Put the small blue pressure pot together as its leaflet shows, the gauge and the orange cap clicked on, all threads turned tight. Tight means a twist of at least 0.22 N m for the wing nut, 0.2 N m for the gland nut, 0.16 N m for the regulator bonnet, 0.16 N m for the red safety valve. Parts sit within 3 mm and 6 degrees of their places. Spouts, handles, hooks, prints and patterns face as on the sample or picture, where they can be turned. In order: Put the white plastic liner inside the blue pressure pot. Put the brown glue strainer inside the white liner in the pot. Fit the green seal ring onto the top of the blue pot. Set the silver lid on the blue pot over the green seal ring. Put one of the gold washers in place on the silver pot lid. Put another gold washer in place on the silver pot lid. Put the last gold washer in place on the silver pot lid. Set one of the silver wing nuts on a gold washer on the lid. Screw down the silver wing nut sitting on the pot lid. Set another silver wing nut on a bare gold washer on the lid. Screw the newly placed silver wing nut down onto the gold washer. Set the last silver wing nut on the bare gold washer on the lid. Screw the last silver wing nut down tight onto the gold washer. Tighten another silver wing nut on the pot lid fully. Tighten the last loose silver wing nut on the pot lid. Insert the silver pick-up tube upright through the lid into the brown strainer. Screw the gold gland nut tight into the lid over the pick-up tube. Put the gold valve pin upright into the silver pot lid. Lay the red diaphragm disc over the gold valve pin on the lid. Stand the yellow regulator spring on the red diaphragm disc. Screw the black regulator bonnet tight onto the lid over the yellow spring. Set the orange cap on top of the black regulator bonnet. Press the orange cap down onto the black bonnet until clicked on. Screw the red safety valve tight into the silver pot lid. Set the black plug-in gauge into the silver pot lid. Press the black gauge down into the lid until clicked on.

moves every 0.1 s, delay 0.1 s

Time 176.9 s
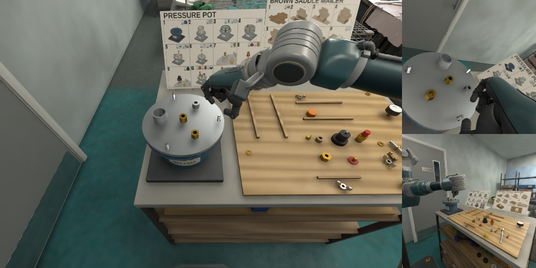C552 R513583337494600504432493573019t517523606i517570608m506544574r490540566l479539560e609541284 E500552

R531526497498519498500
R530528497498519498500t500503500e512509482
R530531497498518498500t500501499i500498499e510509483
R527534497498516498500t501508498i501492497m500500498r500501498l500500498e509510485
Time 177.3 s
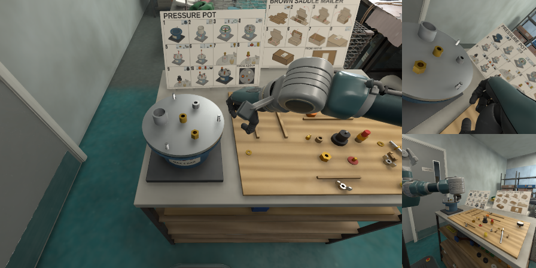C552 R527595336497600502455497589016t517524606i517567608m506544574r490540566l479539560e615546276 E500552

R523536498498514498500t501500500i500499500m500499500r499500500l501500500
R517535499499510499500t501506499i501495499m500500499r500500499l500500499
R511534499500507499500t500498501i499504502m500500501r500500502l500500501
R507532499500505499500t500499501r500500501
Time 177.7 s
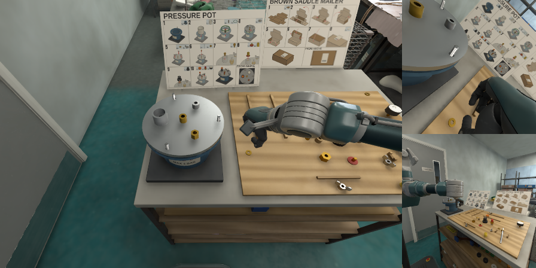C552 R538612336499600500475500597008t517529605i518562606m506543573r490540565l479539559e617553271 E500552

R504530499
R501525499i500502500
R500519499
R499512499
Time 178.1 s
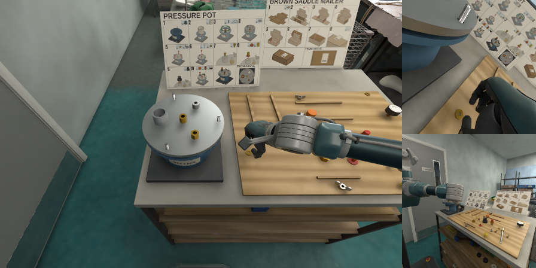C552 R540624335500600500478500598012t517527607i517566608m506544574r490540566l478539559e617557272 E500552

hold
hold
hold
hold
hold
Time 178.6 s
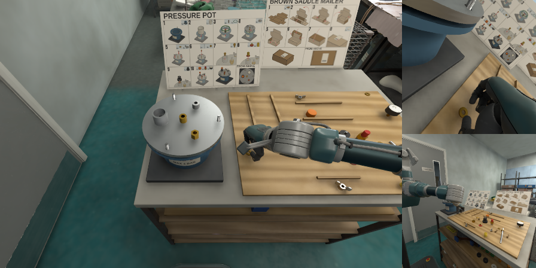C552 R540627335500600500478500598013t517527607i518567608m506544574r490540566l478539559e617558272 E500552

R499499500
hold
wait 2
R499505498500501500500
R499510498
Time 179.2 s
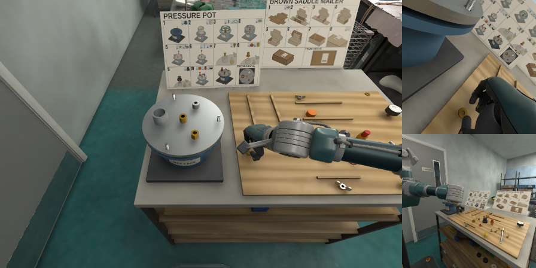C552 R540626336500600500478500598013t517527607i518567608m506544574r490540566l478539559e617558272 E500552

R499511498
R499508498e498501502
R499504498
R499502499
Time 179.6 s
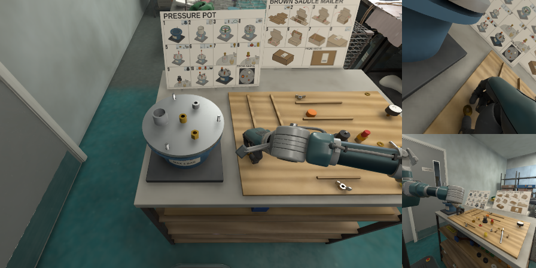C552 R539630335500600500479500598013t517527606i518566607m506544574r490540566l478539559e616559273 E500552

hold
hold
Rt500505500i500496501
hold
Ri500496500
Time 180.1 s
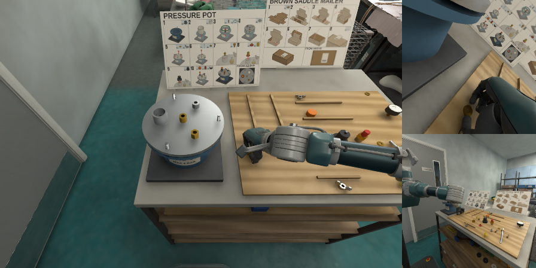C552 R539630336500600500479500598010t517529606i517566607m506544574r490540566l478539559e616558273 E500552

Ri500495500
R499502497
Rt500501500i500496500
Rt500498500i500499500
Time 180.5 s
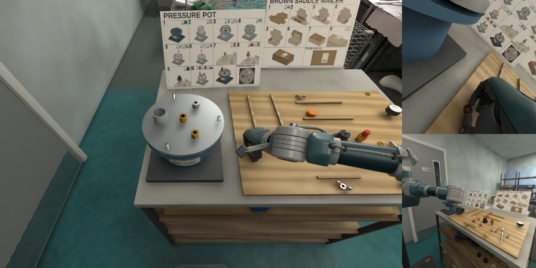C552 R539630336500600500479499598006t517532606i518562608m506544574r490540566l478539559e616558273 E500552

Rt500501499i500498499m500500499r500500499l500500499
Ri501497499m500500497r500500497l501500497
Rt501503499i501496499
Rm500500497r500500497
Rm500500497r500501497l500501498
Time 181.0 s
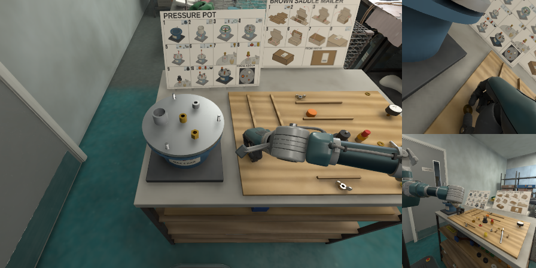C552 R539630336500600500479499598005t517532606i518562607m506544571r490540563l479539557e616558273 E500552

Rm500500497
Ri500496499l500501498
Rr500501499
R499497498
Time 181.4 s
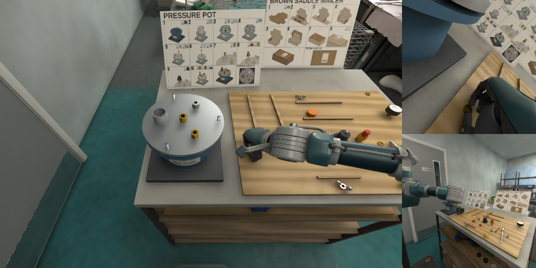C552 R539630335500600500479499598005t518532606i518562607m506544568r490541560l479541554e616558273 E500552

R499489498
R495475500
R489463501500498500500t500505498i501495498m500501498r500500499l500500499
R481456502500495500500i501494498r500501498
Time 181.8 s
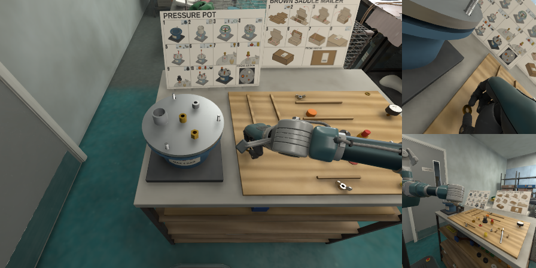C552 R538623335500600500479500598005t518532606i518561607m507544568r490541560l479541554e616557273 E500552

R474453503500493500500t500506497m500500497r500501497l500501498e492481516
R470452504500492500500e488477519
R470452504500492500500t500507497i501493497m500501498r499501498l500501498
R470452504500492500500
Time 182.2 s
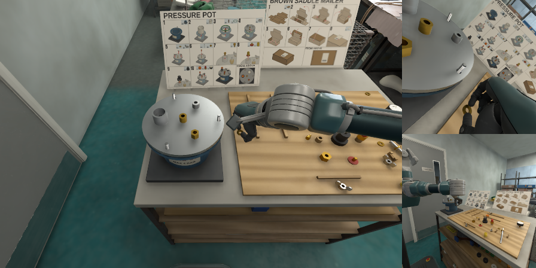C552 R528603337500600500469500595005t518532606i518561608m507544565r490542557l478542552e613548279 E500552

R470452504500492500500
R472463503500493500500
R475482502500493500500
R483500502500495500500
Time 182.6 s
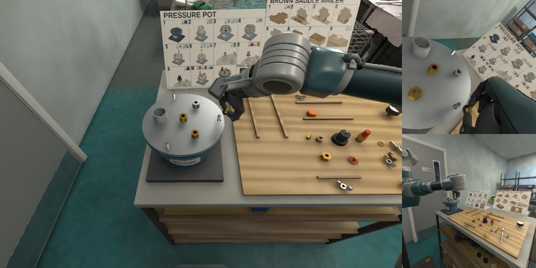C552 R515585339500600500457500590006t518532606i518561608m506545564r490543556l478542551e605540289 E500552

R492511501
R498511499
R500505498
R499501499
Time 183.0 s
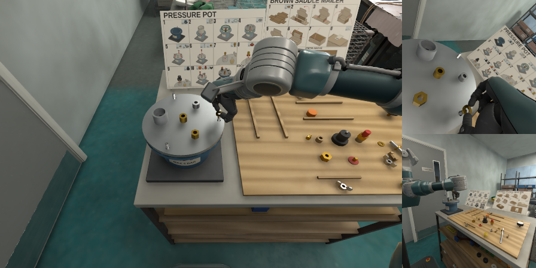C552 R513589339500600500455500589006t518532606i518561608m506545564r490543556l478542551e604541291 E500552

hold
hold
hold
R499502499
R499503499
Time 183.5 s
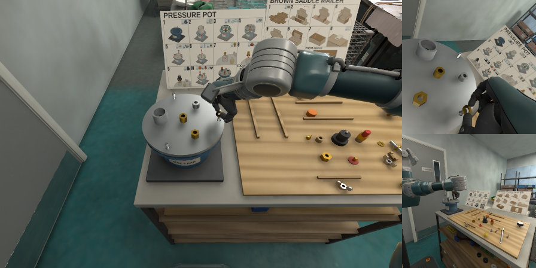C552 R513589339500600500455500590006t518532606i518561608m506545564r490543556l478542551e604541291 E500552

R499504499
R499503499
hold
hold
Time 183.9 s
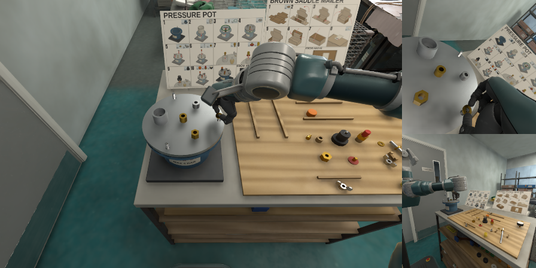C552 R513590339500600500455500590006t518532606i518561608m506545564r490543556l478542551e604542291 E500552

hold
R499503499e501499499
R499507499e501500499
R499508498
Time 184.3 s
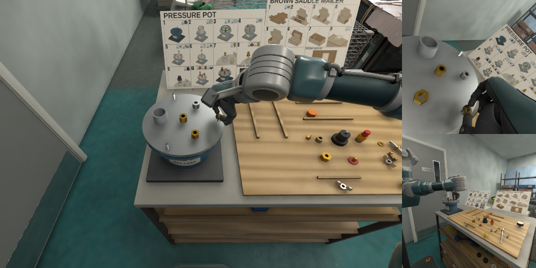C552 R513592339500600500455500590006t518532606i518561608m506545564r490543556l478542551e604542291 E500552

R499508498
hold
hold
hold
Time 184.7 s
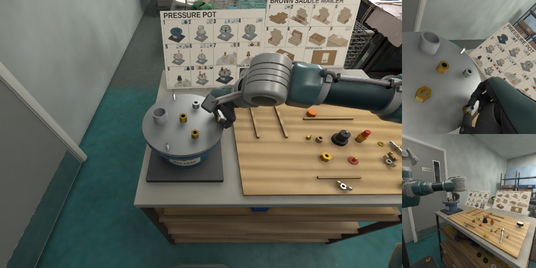C552 R513594339500600500455500589006t518532606i518561608m506545564r490543556l478542551e604543291 E500552

Rt500503499i501496498
Rt500499500i500499500
Ri500501500
Rt500498500i500502500
Rt500497500i500503500
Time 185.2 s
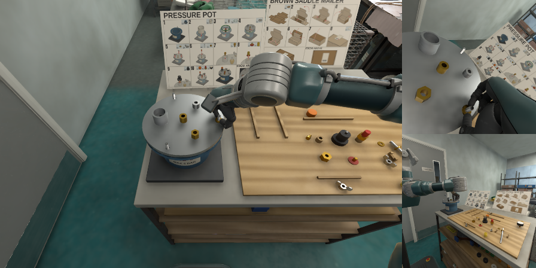C552 R513594339500600500455500590007t518531606i518562608m506545564r490543556l478542551e604543291 E500552

Rt500496500i499505500m500499505r500500503l501498502
Rm500498507r500498506l500499502
Rm500498508r500499504l501498505
Rm500500505r501497504l500500504
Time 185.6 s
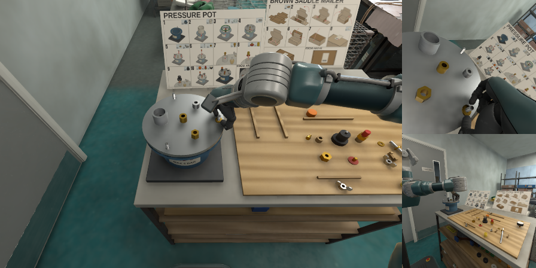C552 R513594339500600500455500590012t518527606i517566608m507544569r490542561l478540553e604543291 E500552

Rm500500503r500498504l500499502
Ri500500499m500500502l500500502
Rr500500502
Rr500501501
Rr500501501l501500502
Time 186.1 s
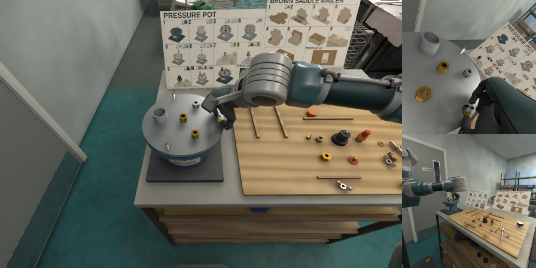C552 R513594339500600500455500590012t518527606i517566607m507543574r490540565l478540558e604543291 E500552

hold
R499495499
R499487499
R508485500501502500500l500499501
R525489500500505500500
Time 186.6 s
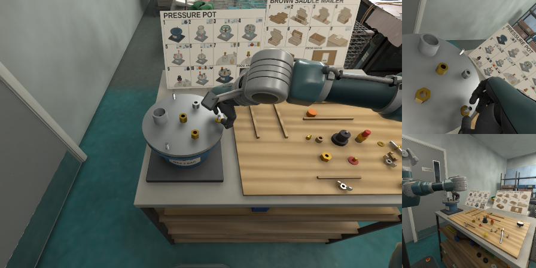C552 R513592339500600500455500590012t518527606i517566607m507543574r490540566l479540559e604542291 E500552

R540497500500507500500
R548505500500509500500
R552510500500510500500e524506461
R552511500500510499500
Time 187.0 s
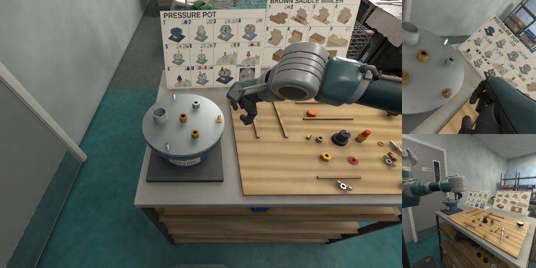C552 R528590340499600500465499594012t518527606i517566607m507543574r490540566l479539560e613544279 E500552

R552511501500510499500
R552511501500510500500
R553511500500510500500
R553511500500510499500
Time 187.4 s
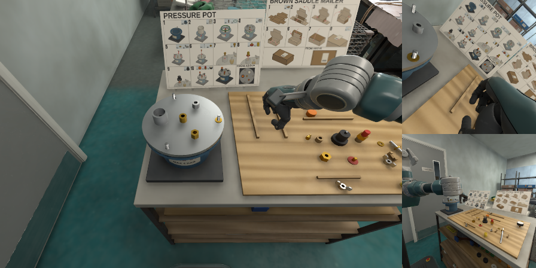C552 R551595341499600500479500598012t518527606i517566607m507543574r490540566l479539560e621547262 E500552

R552511501500510499500
R552510501500509500500
R552510500500509500500
R552510500501510499500
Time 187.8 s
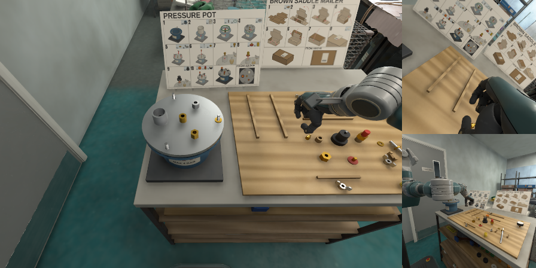C552 R578601342499600500495500600012t518527606i517566607m507543574r490540566l479539560e625550245 E500552

R552511500501510499500
R553510501500510500500
R553510501500510500500
R552510500500510499500
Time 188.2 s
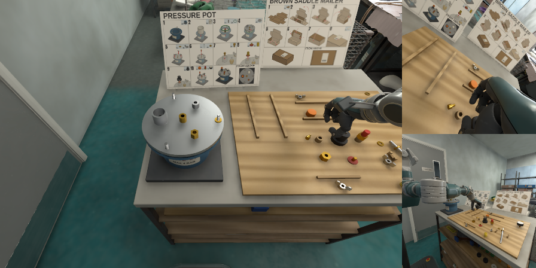C552 R601606343499600500510500599012t518527606i517566607m507543574r490540566l479539560e626551238 E500552

R552511500500510499500
R552510500500510500500
R552510500500510500500
R552510501500510499500
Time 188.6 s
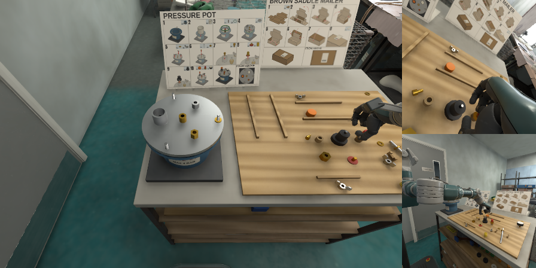C552 R624611344499600500525501597012t518527606i517566607m507543574r490540566l479539560e626551237 E500552

R552511501501510499500
R552511500501510499500
R544515499500509499500
R530521500500506499500
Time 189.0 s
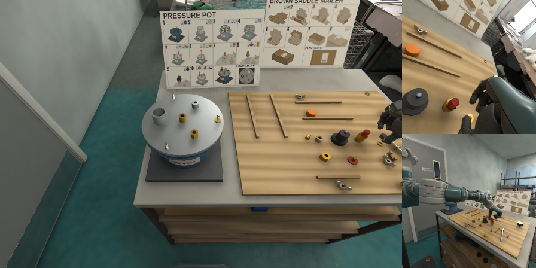C552 R647616344499600500539500592012t518527606i517566607m507543574r490540566l479539560e625552241 E500552

R516523500500503499500
R505519499
R500512499
hold
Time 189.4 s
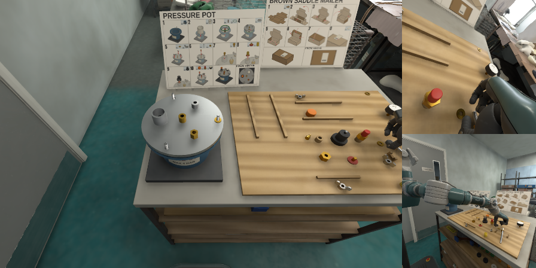C552 R654625345500600500543500590012t518527606i517566607m507543574r490540566l479539560e625553244 E500552

hold
hold
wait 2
R498498499
hold
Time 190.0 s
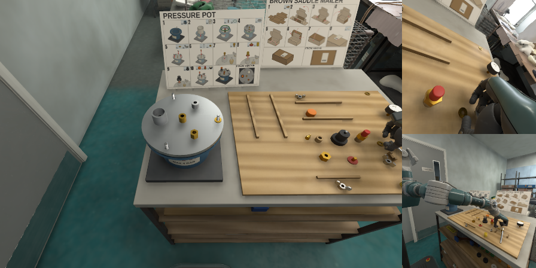C552 R654626345500600500543500590012t518527606i517566607m507543574r490540566l479539560e625553244 E500552

hold
hold
R498504499
R498509499500501500500
R498511499
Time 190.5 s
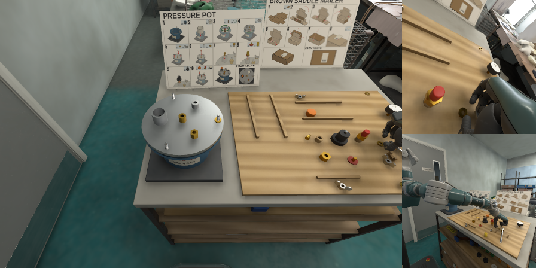C552 R654627345500600500543500590012t518527606i517566607m507543574r490540566l479539560e625553244 E500552

R498509499
hold
hold
R499500498
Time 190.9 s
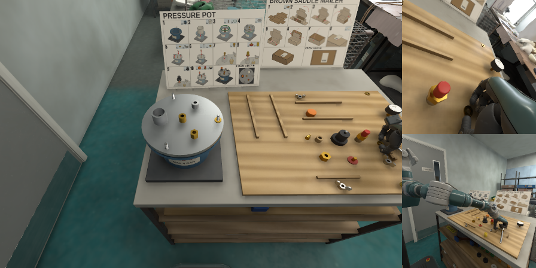C552 R653631345500600500544500590012t518527606i517566607m507543574r490540566l479539560e625554246 E500552

Ri500500501
Rt500505500i501496501
hold
Ri500495500
Rt500502500i500495500
Ri500495500
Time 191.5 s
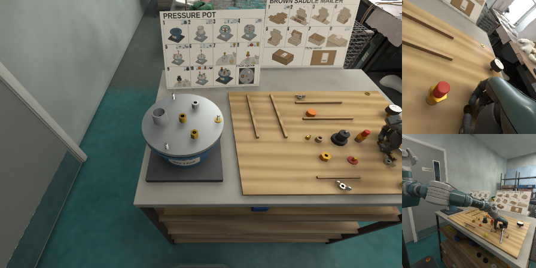C552 R654631345500600500544500590006t518532606i518563608m507543574r490540566l479539560e625554245 E500552

Rt500499500i500499500
Rt500500499i500498499l500500499
Rt500502498i500497498m500500498r500500497l501501498
R498500499m500500497l501500497
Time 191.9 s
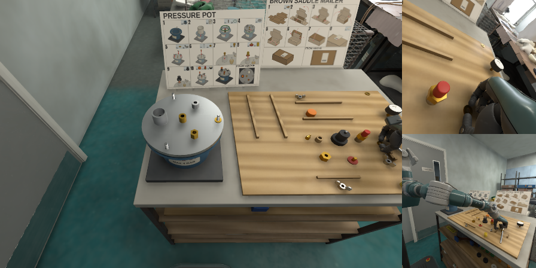C552 R654631345500600500544500590006t518531606i518561607m507543574r490540566l478539559e625554245 E500552

Rt501503499i501496499m500500497r500500497l501500497
Rt501504499i501495499m500500497r500500497
Rt501504498m500500497r500500497l500500498
Rt501505498i501494498m500500497r500500497l500500498
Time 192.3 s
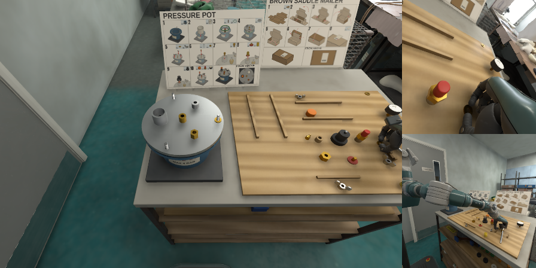C552 R654631345500600500544500590005t518532606i518561608m507543570r490540562l479539556e625554245 E500552

R498496499t501506497i501493497m500500497r500500497l501501498
R498488499
R494476500500499500500t500506497m500500497r500501497l500501498
R486465501500498500500
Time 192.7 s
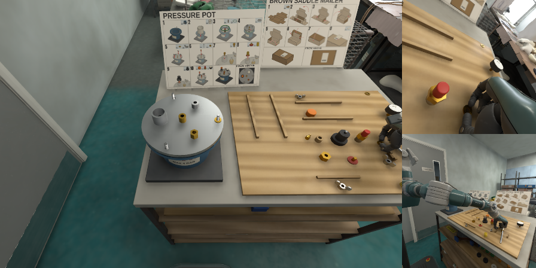C552 R653629345500600500544500590005t518532606i518561608m507543567r490540559l479540554e625554245 E500552

R473465502500495500500
R459473504500493500500m500501498r500501499l500501499
R450482505500491500500
R447487506500490500500
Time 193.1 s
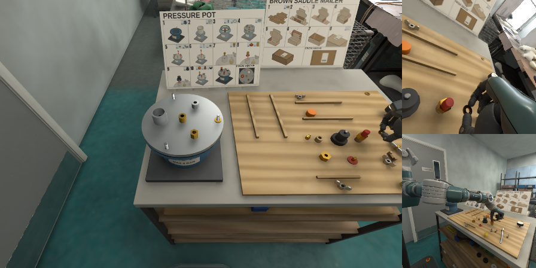C552 R643616346500600500538500593005t518532607i518561608m507544564r490541557l478540552e625552241 E500552

R446489505500491501500m500501499r499501499l500501499
R445489505500491501500
R445489505500490500500
R445489505500490500500
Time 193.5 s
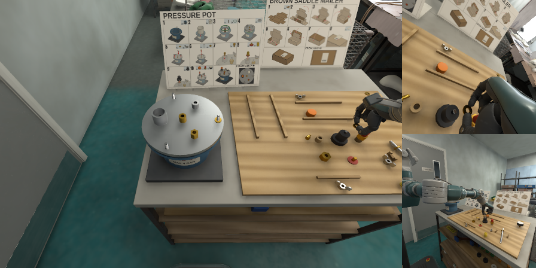C552 R617610348500600500522500597006t518532607i518561608m507545563r490542556l478542551e625552243 E500552

R445490505500490500500
R446489506500490500500
R446489506499490500500e497499522
R445489505500491501500e496497524
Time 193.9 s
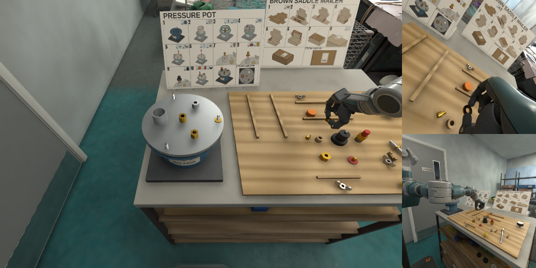C552 R597606351501600500509500600006t518532607i518561608m507545563r490542556l478542551e625552248 E500552

R445489505500491501500e495498525
R446489505500490500500e493499527
R446489505500490500500
R446489505500490500500
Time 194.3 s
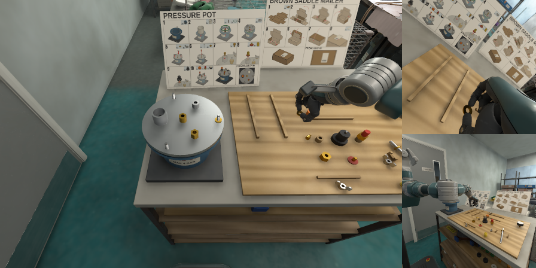C552 R573601353500600500495500600006t518532607i518561608m507545563r490542556l478542551e622551259 E500552

R446489505500490500500
R446489505500490500500
R446489505500491500500e482496535
R446489505500491500500e479495534
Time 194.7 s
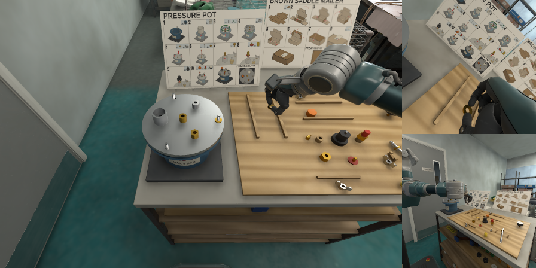C552 R550597355501600500480500598006t518532607i518561608m507545563r490542556l478542551e616551274 E500552

R446489506501490500500e476493534
R446490505500490500500
R446488505500491501500
R446488505501491501500
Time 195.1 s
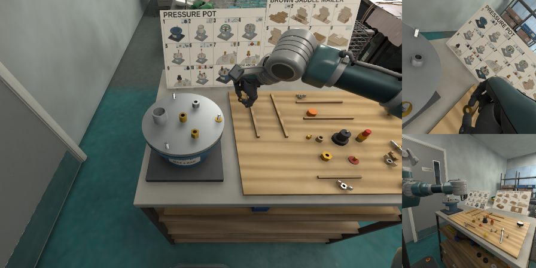C552 R524591358501600500465501593006t518532607i518561608m507545563r490542556l478542551e602547293 E500552

R446489505501490500500
R446489505500490500500
R446489505500491500500e461491527
R446489505501491500500
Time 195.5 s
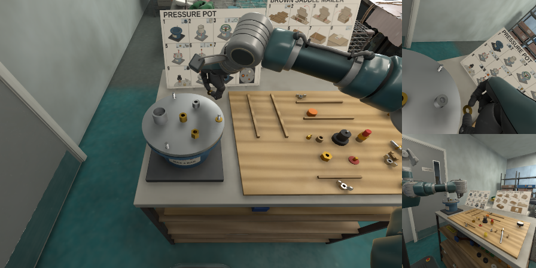C552 R501586360501600500451501587006t518532607i518561608m507545563r490542556l478542551e587544305 E500552

R449492504501491500500
R456498503500492501500
R470505502500494501500
R486510501
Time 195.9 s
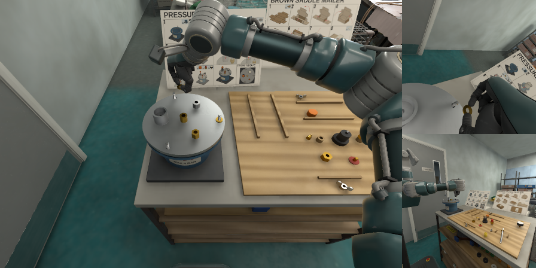C552 R481585362500600500441500581006t518532607i518561608m507545563r490542556l478542551e573544312 E500552

R496510499
R499506499
hold
hold
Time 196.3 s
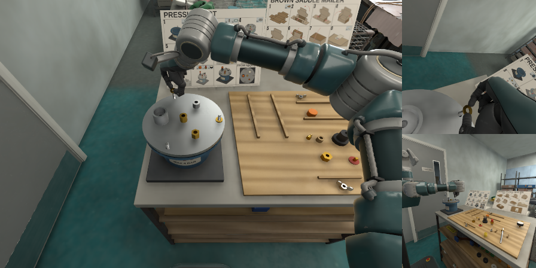C552 R479588363500600500440500580006t518532607i518561608m507545563r490542556l478542551e572546313 E500552

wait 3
R500500498
hold
hold
R499500499
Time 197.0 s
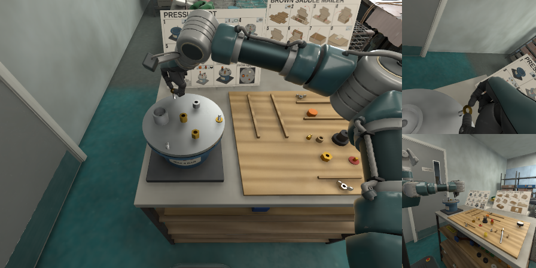C552 R479588362500600500440500580006t518532607i518561608m507545563r490542556l478542551e573546313 E500552

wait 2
R498502498
R498504497
R498505497
R499504498
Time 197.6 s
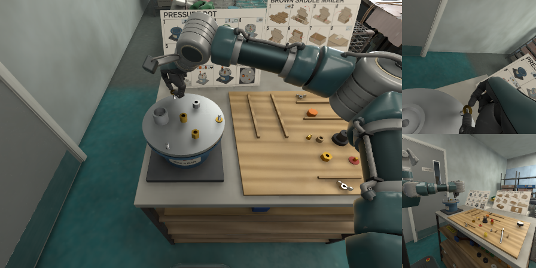C552 R479589362500600500440500580006t518532607i518561608m507545563r490542556l478542551e572547313 E500552

hold
hold
hold
R499504499
R499507499
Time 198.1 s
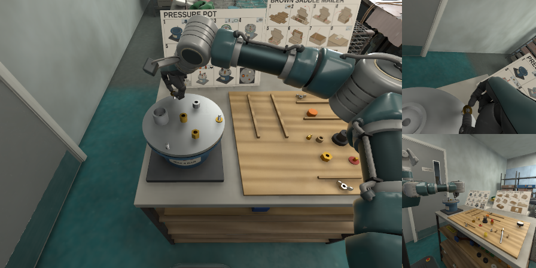C552 R479591362500600500440500580006t518532607i518561608m507545563r490542556l478542551e573548313 E500552

R499508499
R499507499e500499500
Re500498500
hold
